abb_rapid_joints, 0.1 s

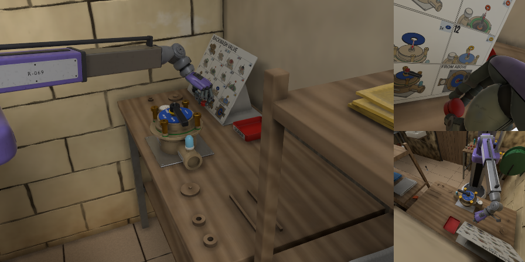R joints -12 81 296 -36 -70 79, 875 71 73, 0 0 -100, 54 -84 0, 17, tips 15 31 122, 24 63 122, 6 63 123, -8 29 71, -16 31 61. Torso joints 702. Base. Camera 106 -1050 694, 48 73 -49, 83 -56 -4
MoveAbsJ [-11.6,80.6,296.0,-36.5,-69.6,78.6], vmax, fine, tool0;
g_MoveTo 17.4;
Set_thumb [15.1,30.7,121.8];
Set_index [23.9,62.8,122.5];
Set_middle [6.2,63.3,123.0];
Set_ring [-8.3,29.5,71.2];
Set_little [-16.4,30.6,61.5];
Set_torso [701.5];
Set_base [0.0,0.0,0.0];

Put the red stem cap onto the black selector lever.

MoveAbsJ [-10.5,84.3,255.3,-34.8,-69.5,71.7], vmax, fine, tool0;
g_MoveTo 2.4;
Set_thumb [17.1,52.7,113.3];
Set_index [21.9,52.3,120.0];
Set_middle [5.5,53.8,119.0];
Set_ring [-8.3,28.5,67.2];
Set_little [-16.5,30.6,58.7];
Set_base [-0.2,0.1,0.0];
